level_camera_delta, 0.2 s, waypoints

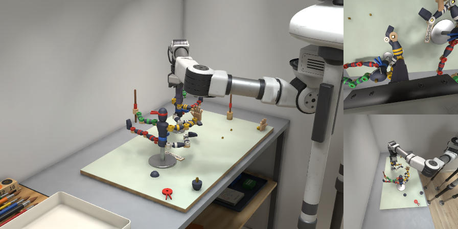R 38 670 1753, 0 100 -1, -42 0 -91, 0. Base. Camera 866, 0 38 92, 100 -1 0

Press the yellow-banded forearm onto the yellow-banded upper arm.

R501515501500500500501 B500500500
